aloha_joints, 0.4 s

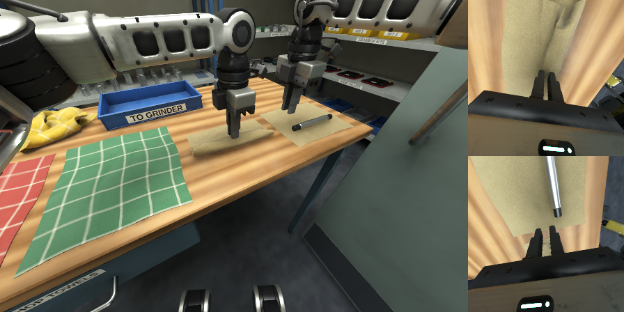R joints 118 27 -113 69 -64 90 -77, 536 -181 917, 0 0 -100, -91 -41 0, 15. L joints 106 7 -94 74 106 -92 1, 469 -19 884, 0 0 -100, -91 -42 0, 9. Torso joints 241. Base. Head -3 43. Camera 122 -4 1120, 73 -4 -68, -5 -100 0
[1.851, 0.115, -1.646, 1.284, 1.845, -1.611, 0.023, 0.08, 2.053, 0.474, -1.970, 1.210, -1.119, 1.575, -1.343, 0.14, 0.241, 0.000, 0.000, 0.000, -0.050, 0.751]

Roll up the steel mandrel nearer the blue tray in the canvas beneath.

[1.840, 0.113, -1.651, 1.268, 1.838, -1.608, 0.009, 0.09, 2.052, 0.472, -1.970, 1.206, -1.118, 1.576, -1.345, 0.14, 0.241, 0.000, 0.000, 0.000, -0.047, 0.751]
